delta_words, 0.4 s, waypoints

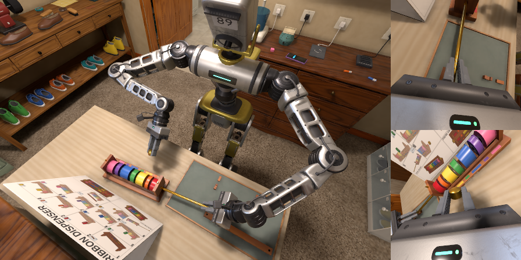R -178 690 388, -28 67 -69, -62 42 66, 27. L 48 748 180, -66 70 27, 38 0 92, 9. Base. Camera 799, 1 81 59, 100 -1 0

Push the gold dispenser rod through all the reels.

R left 55 up 7 away 17 tipnear 5 cw 12 tipright 12 close 8 L left 10 up 1 away 5 cw 1 close 9 B500500500
